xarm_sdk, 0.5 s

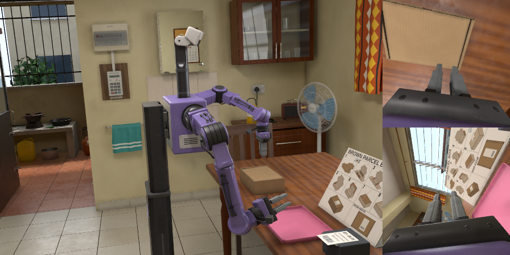R 336 -550 909, 94 22 25, 31 -29 -91, 24. L 492 113 922, 0 0 -100, 1 100 0, 21. Base. Camera -240 -1903 1476, 16 97 -18, 98 -17 -6
right.set_servo_cartesian([335.7, -549.6, 908.7, -74.7, -20.2, -82.1])
right.set_gripper_position(217)
left.set_servo_cartesian([492.5, 113.0, 922.4, -180.0, 0.2, 179.4])
left.set_gripper_position(190)
base.move(0.0, 0.0, 0.0)

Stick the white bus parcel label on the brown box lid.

right.set_servo_cartesian([327.0, -695.6, 895.9, -86.2, -3.9, -96.1])
left.set_servo_cartesian([492.7, 112.9, 922.2, -180.0, 0.0, 179.5])
base.move(-0.1, 0.0, 0.0)
